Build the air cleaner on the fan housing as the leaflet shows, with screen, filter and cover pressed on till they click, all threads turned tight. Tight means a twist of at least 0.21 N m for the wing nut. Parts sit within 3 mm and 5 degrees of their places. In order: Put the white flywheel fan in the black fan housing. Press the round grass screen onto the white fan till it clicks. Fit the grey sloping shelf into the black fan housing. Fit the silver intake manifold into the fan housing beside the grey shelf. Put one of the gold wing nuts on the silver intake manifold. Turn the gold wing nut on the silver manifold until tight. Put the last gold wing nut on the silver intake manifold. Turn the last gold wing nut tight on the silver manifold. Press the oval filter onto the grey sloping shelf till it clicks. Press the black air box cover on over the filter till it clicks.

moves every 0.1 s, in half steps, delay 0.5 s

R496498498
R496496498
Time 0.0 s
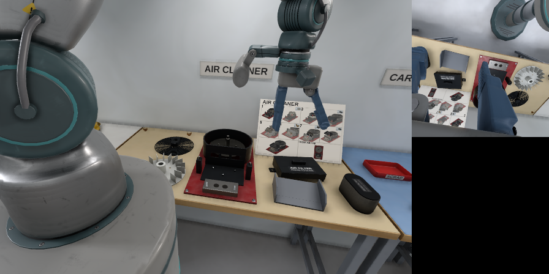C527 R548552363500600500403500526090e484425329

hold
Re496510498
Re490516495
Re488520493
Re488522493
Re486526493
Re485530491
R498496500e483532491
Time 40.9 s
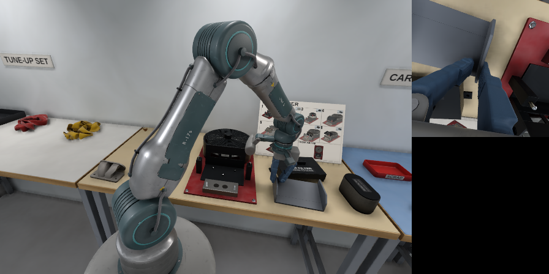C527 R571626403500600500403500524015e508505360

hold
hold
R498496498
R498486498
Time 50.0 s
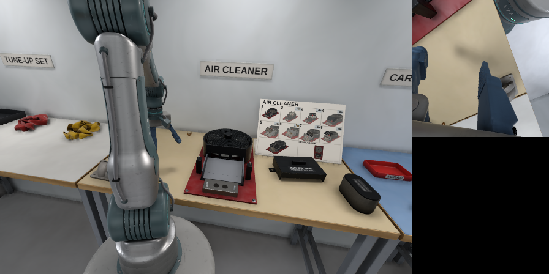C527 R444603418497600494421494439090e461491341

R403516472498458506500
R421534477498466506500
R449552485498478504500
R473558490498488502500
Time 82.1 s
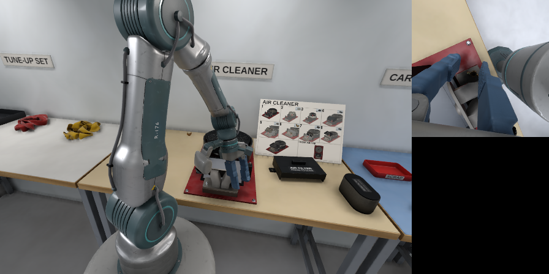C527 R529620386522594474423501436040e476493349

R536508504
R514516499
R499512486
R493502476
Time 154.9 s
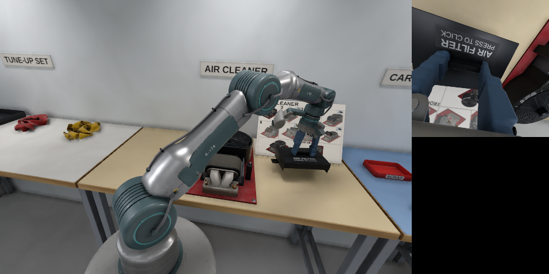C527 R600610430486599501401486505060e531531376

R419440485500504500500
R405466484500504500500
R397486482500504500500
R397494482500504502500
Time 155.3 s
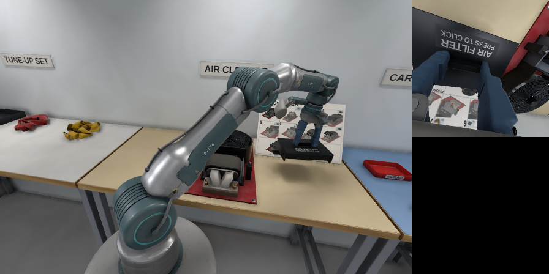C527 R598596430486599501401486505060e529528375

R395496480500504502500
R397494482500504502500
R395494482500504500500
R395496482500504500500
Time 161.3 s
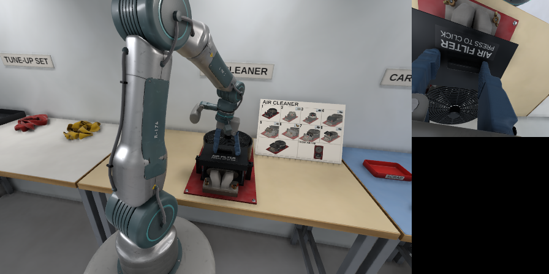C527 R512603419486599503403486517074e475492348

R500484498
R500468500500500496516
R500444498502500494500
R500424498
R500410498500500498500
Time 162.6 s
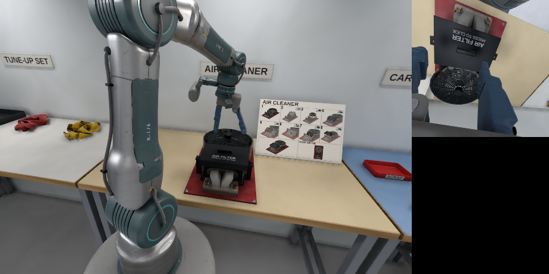C527 R512578420488599504402488518090e469491340

hold
hold
hold
hold
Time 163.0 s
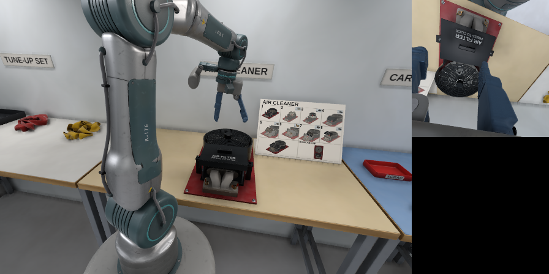C527 R512568420488599504402488518090e468491339

hold
hold
hold
hold
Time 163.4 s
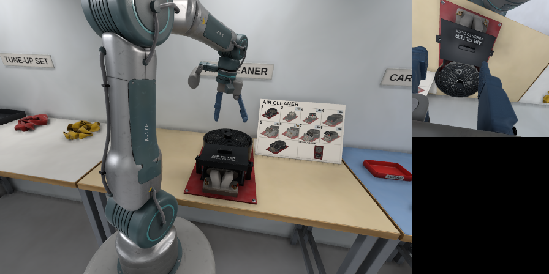C527 R512568420488599504402487518090e468491339

hold
hold
hold
hold
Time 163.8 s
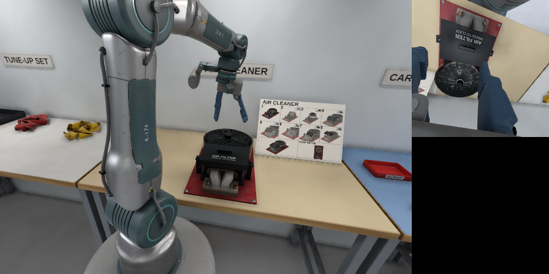C527 R512568420488599504402487518090e468491339

done
